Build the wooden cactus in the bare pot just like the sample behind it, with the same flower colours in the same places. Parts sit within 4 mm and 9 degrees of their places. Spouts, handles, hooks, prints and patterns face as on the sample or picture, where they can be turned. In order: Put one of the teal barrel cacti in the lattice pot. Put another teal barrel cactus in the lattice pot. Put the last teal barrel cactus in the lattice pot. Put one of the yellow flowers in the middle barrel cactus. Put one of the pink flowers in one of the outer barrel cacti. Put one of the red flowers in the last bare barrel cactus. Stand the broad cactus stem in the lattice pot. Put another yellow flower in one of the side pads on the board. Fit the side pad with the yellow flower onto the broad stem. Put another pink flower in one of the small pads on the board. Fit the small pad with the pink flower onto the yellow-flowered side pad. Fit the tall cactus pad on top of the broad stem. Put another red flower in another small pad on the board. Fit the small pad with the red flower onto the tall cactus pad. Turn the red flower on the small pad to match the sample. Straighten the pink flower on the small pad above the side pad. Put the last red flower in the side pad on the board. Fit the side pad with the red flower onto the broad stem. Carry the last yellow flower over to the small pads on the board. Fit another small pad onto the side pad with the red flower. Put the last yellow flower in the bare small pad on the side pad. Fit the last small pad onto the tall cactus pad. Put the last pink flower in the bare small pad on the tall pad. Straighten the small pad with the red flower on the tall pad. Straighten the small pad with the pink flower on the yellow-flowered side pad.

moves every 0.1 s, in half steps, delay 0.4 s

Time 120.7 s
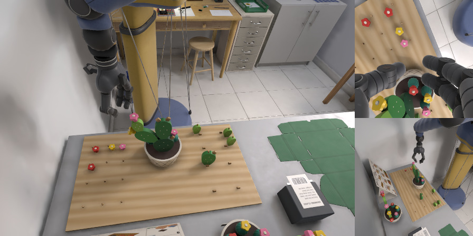C549 R452628371501600502535498594025t500476676i515522678m485523678e544493365

R437582473498528501500
R442582469498526501500
R451578471498524501500
R467562481498518501500
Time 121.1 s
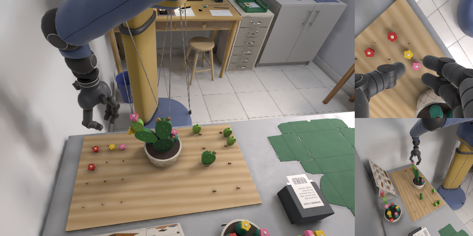C549 R436645369501600501553498585025t500476676i515522678m485523678e524503355

R484544491497510502500
R497520499
R499504503
hold
